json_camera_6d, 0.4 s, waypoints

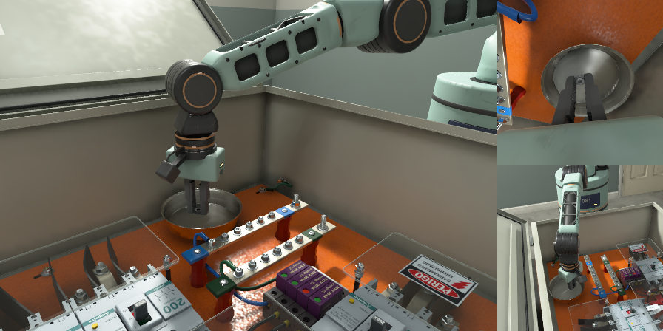R -90 91 612, -2 92 39, -97 -12 22, 12. Camera 1005, 2 -92 -39
{"arm": {"position": [-0.090, 0.091, 0.612], "rotation": [-0.246, 0.375, -0.894, -0.969, -0.116, 0.218], "gripper": 0.012}}

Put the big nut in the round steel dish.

{"arm": {"position": [-0.088, 0.108, 0.619], "rotation": [-0.245, 0.375, -0.894, -0.969, -0.116, 0.218], "gripper": 0.008}}
